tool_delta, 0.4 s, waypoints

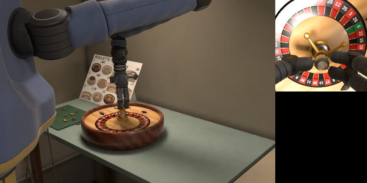R -91 583 1555, 1 100 -6, 19 -6 -98, 25, tips 0 -24 158, 15 23 160, -15 23 160. Base. Camera 716, -1 31 95, 100 3 0

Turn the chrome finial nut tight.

R499499500501505408499t500500500i500500500m500500500 B500500500
